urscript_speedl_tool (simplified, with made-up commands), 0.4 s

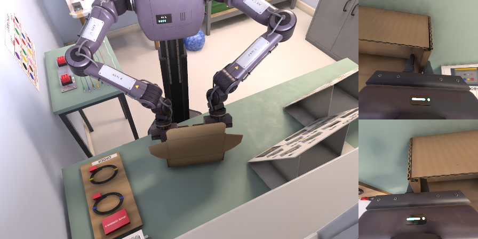R -104 889 548, 5 88 -47, 99 0 10, 9. L 114 872 575, 3 88 -48, 99 4 13, 21. Base. Camera 1764, -5 78 63, 100 6 0

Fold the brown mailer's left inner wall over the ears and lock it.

right: speedl(in_tool([0.001, 0.000, -0.001, 0.00, 0.00, 0.00]), a=5)
right: rq_move(242)
left: speedl(in_tool([0.010, 0.000, 0.016, 0.00, 0.00, 0.00]), a=5)
left: rq_move(238)
set_base([0.000, 0.000, 0.000])
